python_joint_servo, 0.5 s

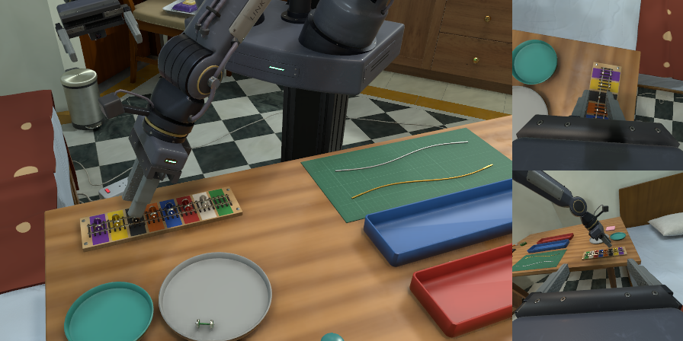R joints 22 32 -6 123 83 60 25, 446 -150 190, 47 83 -28, 84 -52 -13, 110. L joints -7 59 -4 81 -9 18 -24, 641 84 59, 40 -26 -88, -55 -84 0, 30. Torso joints 509. Camera 1018 539 523, -68 -43 -59, -54 84 0
right.servo_j([0.377, 0.567, -0.109, 2.142, 1.443, 1.043, 0.441])
right.gripper.move(0.110)
left.servo_j([-0.122, 1.026, -0.063, 1.407, -0.151, 0.310, -0.417])
left.gripper.move(0.030)
torso.move(0.509)

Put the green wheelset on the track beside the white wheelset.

left.servo_j([-0.190, 1.035, -0.266, 1.352, -0.060, 0.306, -0.165])
